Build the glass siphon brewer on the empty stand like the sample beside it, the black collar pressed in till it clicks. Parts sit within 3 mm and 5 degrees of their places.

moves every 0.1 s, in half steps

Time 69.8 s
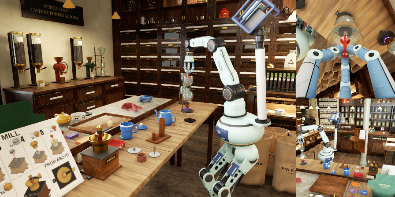C512 R597545743500600500522500597008t500487646i509505647m490505646e631487662

R500500500
hold
R499502502
R499508502
R496514502497500501500
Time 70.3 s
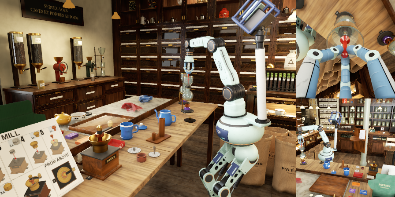C512 R597545743500600500522500597008t500486646i509505647m489505646e631487663

R497518501
R499520502
R500522500
R500528500
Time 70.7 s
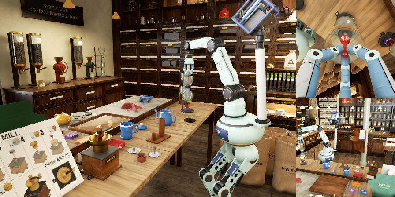C512 R596550743499600499522501597008t500486646i509505647m489505646e630488663

R500534500
R500538500
R500532500
R500522500
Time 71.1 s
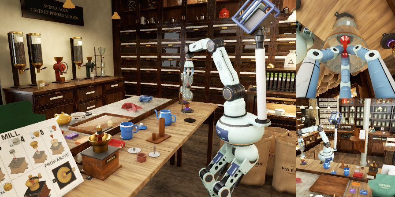C512 R596557743499600499522501597008t500486646i509505647m489505646e630488663

hold
R501504498
R500504500t500513494i486490491m513491492
Rt500514493i484489490m514490491
Rt500511494i487491492m512492493
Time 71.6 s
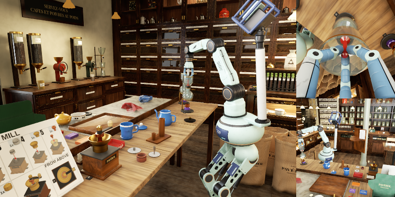C512 R596558743500600499522501598008t500486646i509505647m490505646e630488663

R500502500t500504498i496497498m504497498
Rt500499500i501501500m499501500
R500500500t500497500i503502500m497502500
R502496501t500495500i504503500m496503500
R502478501t500486500i515509500m487508500
